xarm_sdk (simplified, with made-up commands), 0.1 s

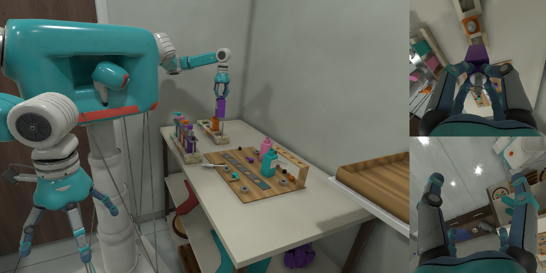R 485 -202 214, 0 0 -100, 0 100 0, 126, tips 0 -73 123, 72 0 123, 0 72 123, -72 0 123. L 21 638 266, 1 0 -100, -16 99 0, 20, tips 0 16 122, 16 0 123, 0 -17 122, -17 0 123. Base. Camera 867 -232 542, -68 62 -40, 66 75 4
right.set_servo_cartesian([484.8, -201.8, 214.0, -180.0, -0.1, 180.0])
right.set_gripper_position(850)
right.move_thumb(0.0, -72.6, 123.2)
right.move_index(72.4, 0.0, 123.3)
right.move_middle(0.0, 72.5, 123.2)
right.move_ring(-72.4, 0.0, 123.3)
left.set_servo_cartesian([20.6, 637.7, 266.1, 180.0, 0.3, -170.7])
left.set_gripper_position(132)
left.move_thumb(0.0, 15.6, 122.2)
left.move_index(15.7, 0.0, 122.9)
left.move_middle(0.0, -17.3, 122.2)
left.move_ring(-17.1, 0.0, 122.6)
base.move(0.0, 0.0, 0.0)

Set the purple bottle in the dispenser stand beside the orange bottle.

right.set_servo_cartesian([484.8, -201.7, 214.0, -180.0, -0.1, 180.0])
right.move_thumb(0.0, -72.5, 123.2)
right.move_index(72.3, 0.0, 123.3)
right.move_middle(0.0, 72.3, 123.3)
right.move_ring(-72.3, 0.0, 123.3)
left.set_servo_cartesian([21.0, 637.8, 260.1, 180.0, 0.3, -170.2])
left.set_gripper_position(31)
left.move_thumb(0.0, -0.4, 113.2)
left.move_index(-9.2, 0.0, 107.0)
left.move_middle(0.0, 6.1, 107.7)
left.move_ring(8.4, 0.0, 107.2)
base.move(0.1, 0.0, 0.0)
